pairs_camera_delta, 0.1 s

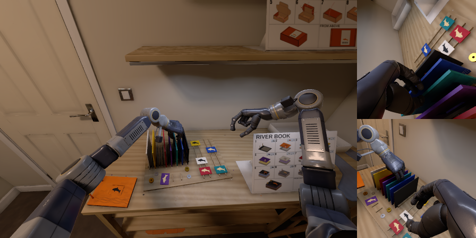R 255 52 539, -47 83 32, -54 -55 64, 29, tips 15 25 125, 24 69 126, 6 69 125, -10 40 67, -22 39 60. L -18 106 722, -5 58 81, -99 9 -13, 8, tips 15 -36 124, 24 -59 125, 7 -58 125, -10 -40 66, -22 -39 59. Base. Camera 665, 0 -82 -57

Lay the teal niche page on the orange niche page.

R: position x=+0 y=+0 z=+0 thumb thumb_x=+0 thumb_y=+0 thumb_z=+0 index index_x=+0 index_y=+0 index_z=+0 middle middle_x=+0 middle_y=+0 middle_z=+0 ring ring_x=+0 ring_y=+0 ring_z=+0 little little_x=+0 little_y=+0 little_z=+0 | L: position x=-2 y=+8 z=+12 grip=-1 thumb thumb_x=+0 thumb_y=-1 thumb_z=+0 index index_x=-1 index_y=+1 index_z=+0 middle middle_x=+0 middle_y=+1 middle_z=+0 ring ring_x=+0 ring_y=+0 ring_z=+0 little little_x=+0 little_y=+0 little_z=+0 | base forward=+0 left=+0 turn_left=+0.0
